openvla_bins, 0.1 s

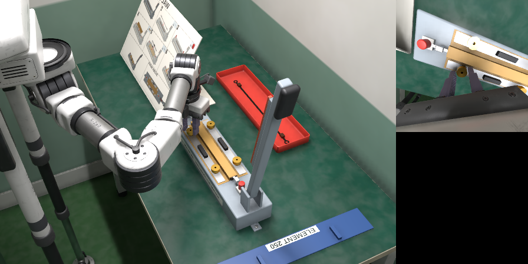R -23 -11 1417, 3 72 69, 85 34 -40, 28. Base. Camera 1055, -3 -73 -69

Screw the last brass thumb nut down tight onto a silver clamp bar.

128 128 128 128 124 124 41 128 128 128
